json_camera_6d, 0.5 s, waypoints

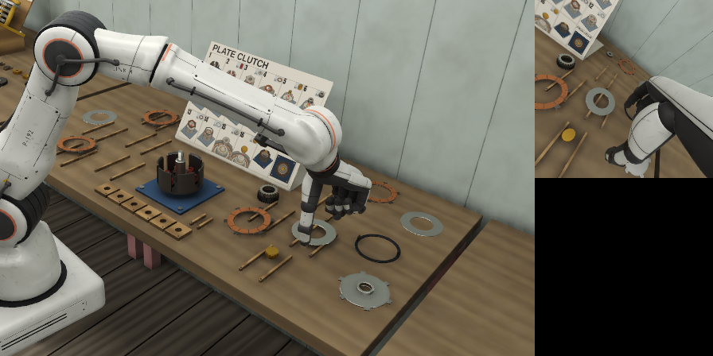R 116 96 1225, -9 87 49, 61 -34 72, 70, tips 21 4 176, 21 129 178, 9 62 105, -14 57 94, -31 55 84. Base. Camera 802, 7 -86 -51
{"arm": {"position": [0.116, 0.096, 1.225], "rotation": [-0.791, -0.361, 0.495, 0.606, -0.344, 0.717], "gripper": 0.070, "thumb": [0.021, 0.004, 0.176], "index": [0.021, 0.129, 0.178], "middle": [0.009, 0.062, 0.105], "ring": [-0.014, 0.057, 0.094], "little": [-0.031, 0.055, 0.084]}, "base": [0.000, 0.000, 0.000]}

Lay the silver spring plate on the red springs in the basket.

{"arm": {"position": [0.204, 0.185, 1.181], "rotation": [-0.424, -0.576, 0.699, 0.897, -0.163, 0.410], "gripper": 0.070, "thumb": [0.021, 0.004, 0.176], "index": [0.021, 0.129, 0.178], "middle": [0.009, 0.062, 0.105], "ring": [-0.014, 0.057, 0.094], "little": [-0.030, 0.056, 0.084]}, "base": [0.000, 0.000, 0.000]}
